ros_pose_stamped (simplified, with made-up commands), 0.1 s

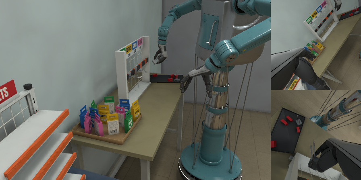R 346 -321 208, 54 -38 -75, -49 58 -65, 10, tips 16 29 124, 16 64 125, 6 45 63. L 359 441 286, 0 0 -100, -71 70 0, 96, tips 15 12 123, 21 -106 124, 4 -106 125. Base. Camera 751 1290 703, -13 -91 -40, -99 16 -4
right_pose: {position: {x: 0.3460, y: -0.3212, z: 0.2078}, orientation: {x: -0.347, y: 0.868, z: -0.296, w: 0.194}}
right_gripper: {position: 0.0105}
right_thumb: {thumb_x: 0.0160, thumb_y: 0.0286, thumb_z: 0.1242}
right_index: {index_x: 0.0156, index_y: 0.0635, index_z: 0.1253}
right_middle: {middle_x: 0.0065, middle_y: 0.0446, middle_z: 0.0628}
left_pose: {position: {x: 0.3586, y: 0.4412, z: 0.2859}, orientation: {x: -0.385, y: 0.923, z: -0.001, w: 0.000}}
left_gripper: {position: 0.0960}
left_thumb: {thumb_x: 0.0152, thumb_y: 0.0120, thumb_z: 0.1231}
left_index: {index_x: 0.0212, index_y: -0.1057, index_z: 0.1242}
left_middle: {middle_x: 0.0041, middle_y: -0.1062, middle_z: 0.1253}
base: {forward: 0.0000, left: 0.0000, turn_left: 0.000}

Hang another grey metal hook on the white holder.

right_pose: {position: {x: 0.3558, y: -0.3054, z: 0.2178}, orientation: {x: -0.281, y: 0.891, z: -0.268, w: 0.234}}
right_gripper: {position: 0.0000}
right_thumb: {thumb_x: 0.0169, thumb_y: 0.0406, thumb_z: 0.1213}
right_index: {index_x: 0.0175, index_y: 0.0500, index_z: 0.1211}
right_middle: {middle_x: 0.0064, middle_y: 0.0447, middle_z: 0.0628}
left_pose: {position: {x: 0.3585, y: 0.4413, z: 0.2859}, orientation: {x: -0.385, y: 0.923, z: -0.001, w: 0.000}}
base: {forward: -0.0002, left: 0.0000, turn_left: 0.000}
